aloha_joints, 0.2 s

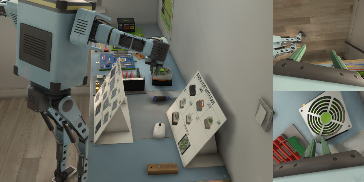R joints 75 68 -83 106 -108 65 -158, 435 -370 79, 14 7 -99, 31 -95 -3, 20. L joints 117 103 -97 141 -88 96 -28, 241 419 263, 0 1 -100, 91 41 1, 82. Torso joints 490. Base. Camera -1065 -1266 1021, 70 48 -53, 58 -82 2
[2.044, 1.802, -1.687, 2.467, -1.536, 1.681, -0.482, 0.75, 1.312, 1.183, -1.457, 1.842, -1.889, 1.128, -2.754, 0.18, 0.490, 0.000, 0.000, 0.000]

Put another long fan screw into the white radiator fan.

[2.044, 1.802, -1.687, 2.467, -1.536, 1.681, -0.482, 0.75, 1.319, 1.188, -1.452, 1.850, -1.883, 1.139, -2.754, 0.18, 0.490, 0.000, 0.000, 0.000]
